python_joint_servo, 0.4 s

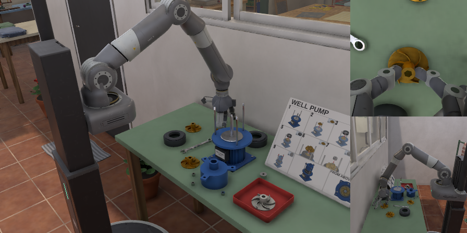R joints 6 55 3 96 -14 34 -44, 624 -31 35, 0 0 -100, 80 60 0, 20, tips 0 -23 175, 30 108 170, 0 20 177, -30 108 170. Torso joints 839. Camera -330 -1245 891, 44 78 -45, 85 -53 -8
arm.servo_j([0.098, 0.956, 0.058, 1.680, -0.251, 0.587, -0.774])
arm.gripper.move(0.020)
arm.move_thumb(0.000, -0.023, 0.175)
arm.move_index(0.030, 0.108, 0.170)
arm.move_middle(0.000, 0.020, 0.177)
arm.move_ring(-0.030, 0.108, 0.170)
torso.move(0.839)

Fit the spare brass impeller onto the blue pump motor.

arm.servo_j([0.091, 0.828, 0.030, 1.735, -0.217, 0.669, -0.696])
arm.gripper.move(0.005)
arm.move_thumb(0.000, -0.013, 0.171)
arm.move_index(0.030, 0.099, 0.174)
arm.move_middle(0.000, 0.004, 0.171)
arm.move_ring(-0.030, 0.099, 0.174)
